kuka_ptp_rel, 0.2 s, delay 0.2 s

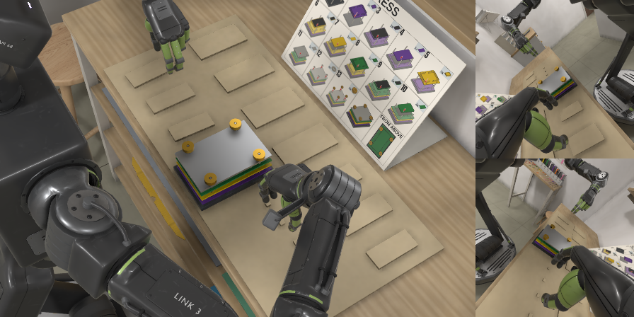R joints 70 70 -73 112 113 -67 -55, 383 -229 176, -1 1 -100, 0 100 1, 60, tips 15 9 124, 24 84 125, 6 84 125, -10 40 66, -21 40 59. L joints 55 68 -54 112 109 -74 -53, 381 232 180, 0 -1 -100, 0 100 -1, 61, tips 15 -9 124, 24 -84 126, 6 -84 125, -10 -40 66, -21 -39 60. Torso joints 450. Base. Camera 3 -709 1191, 30 50 -81, 85 -52 0

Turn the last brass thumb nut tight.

END
